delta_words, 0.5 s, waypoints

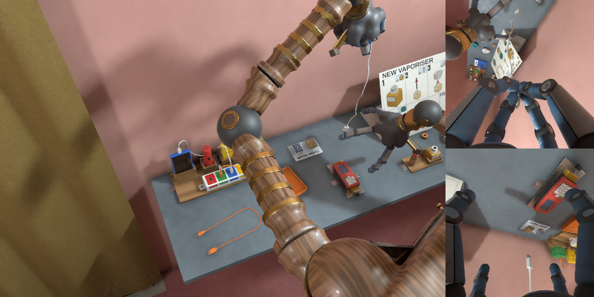R 455 1261 970, -37 87 34, -93 -35 -12, 195, tips 0 -109 179, 110 0 179, 0 109 179, -110 0 179. L 359 841 1009, 33 87 37, -94 35 3, 2, tips 0 10 178, 14 1 178, 0 -11 178, -12 1 179. Base. Camera 1425, -5 80 60, 100 6 0

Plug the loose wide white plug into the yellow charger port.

Rt500500500i499500500m500501500r500500500 L right 0 close 2t500480486i469499478m500531478r532499477 B500500500
